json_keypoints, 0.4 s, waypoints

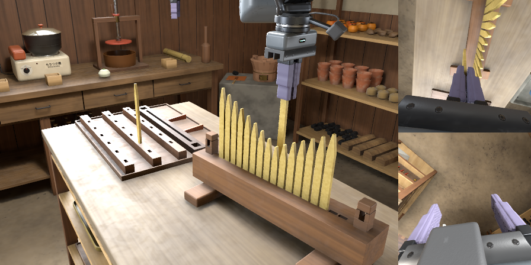R 397 -431 1193, 0 0 -100, 0 -100 0, 94. L 1 742 1154, 1 0 -100, 74 67 0, 6. Base. Camera 114 1488 1376, 8 -92 -39, -100 -9 -1
{"right": {"points": [396.6, -430.9, 1313.1, 396.7, -373.8, 1193.1, 396.7, -487.8, 1193.0]}, "left": {"points": [0.3, 741.6, 1273.8, 10.5, 750.3, 1153.9, -8.7, 732.8, 1153.8]}, "base": [0.0, 0.0, 0.000]}

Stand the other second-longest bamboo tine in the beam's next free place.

{"right": {"points": [396.6, -430.8, 1313.0, 396.6, -373.7, 1193.0, 396.6, -487.7, 1193.0]}, "left": {"points": [-107.0, 862.3, 1281.6, -99.4, 869.8, 1161.7, -113.7, 855.9, 1161.6]}}
